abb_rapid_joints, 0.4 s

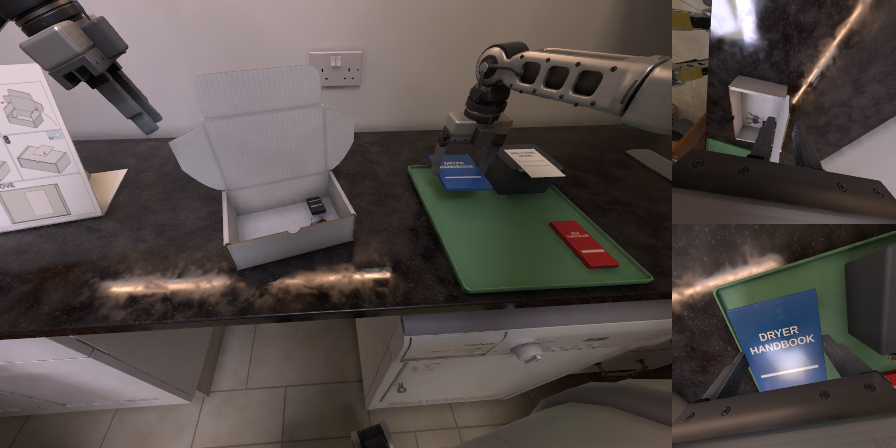R joints 100 55 -106 67 -82 85 -156, 520 -426 68, 0 0 -100, -24 -97 0, 100. L joints 117 28 -110 60 -51 86 -58, 558 153 231, 2 -32 -95, 100 4 0, 25. Torso joints 419. Base. Head -15 46. Camera 117 -21 394, 67 -18 -72, -26 -96 0
T_ROB_R: MoveAbsJ [99.6,55.4,-105.8,66.7,-82.0,84.9,-156.1], vmax, fine, tool0;
T_ROB_R: g_MoveTo 99.6;
T_ROB_L: MoveAbsJ [116.6,27.6,-109.8,59.6,-50.6,86.1,-57.9], vmax, fine, tool0;
T_ROB_L: g_MoveTo 25.4;
Set_torso [419.3];
Set_base [0.0,0.0,0.0];
Set_head [-15.3,45.9];

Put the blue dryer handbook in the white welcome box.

T_ROB_R: MoveAbsJ [106.1,53.8,-106.4,78.2,-80.0,88.9,-128.1], vmax, fine, tool0;
T_ROB_R: g_MoveTo 96.4;
T_ROB_L: MoveAbsJ [116.6,27.6,-109.8,59.7,-50.6,85.9,-57.9], vmax, fine, tool0;
Set_torso [420.3];
Set_head [-15.2,45.8];
